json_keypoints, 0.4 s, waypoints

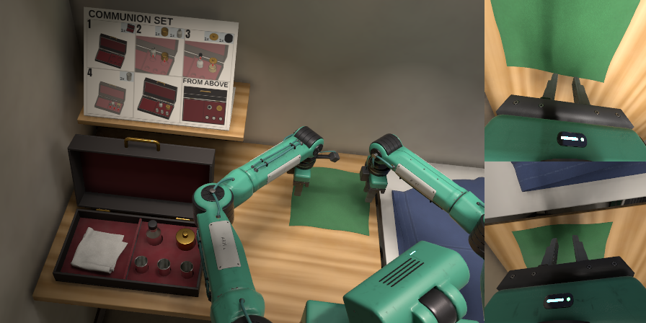R 746 -76 62, 0 0 -100, -100 -6 0, 30. L 741 145 58, 0 -1 -100, -100 0 0, 30. Base. Camera -328 281 1355, 66 3 -75, 11 -99 6
{"right": {"points": [745.9, -76.5, 181.6, 770.6, -74.4, 61.6, 720.8, -77.6, 61.7]}, "left": {"points": [740.5, 145.4, 178.3, 715.6, 144.8, 58.3, 765.8, 144.6, 58.4]}, "base": [0.0, 0.0, 0.000]}

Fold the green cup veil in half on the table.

{"right": {"points": [756.9, -81.7, 134.8, 781.3, -80.8, 14.7, 731.5, -81.6, 14.9]}, "left": {"points": [756.6, 146.2, 134.2, 731.6, 145.1, 14.2, 781.8, 145.7, 14.3]}, "base": [0.0, 0.1, 0.000]}
